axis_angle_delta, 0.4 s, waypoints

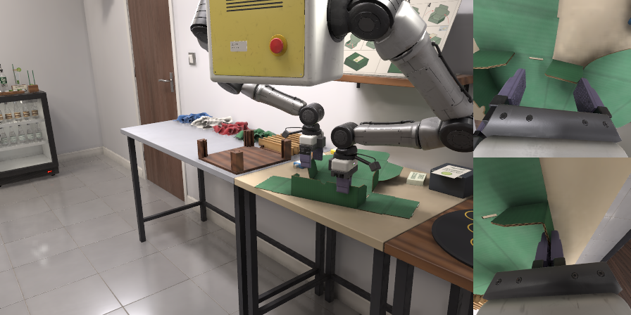R 254 -95 62, -1 1 -100, -100 -3 1, 3. L 397 89 87, 3 0 -100, 100 0 3, 84. Base. Camera -901 -558 540, 76 58 -29, 60 -80 -4

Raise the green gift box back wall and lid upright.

right position: 0.0 -0.1 -0.8; rotation: -0.24 -0.29 -0.93 1.8; gripper: 0.1
left position: -4.9 0.1 -0.2; rotation: 0.05 1.00 0.08 1.5; gripper: 4.4
base: 0.0 0.0 0.0
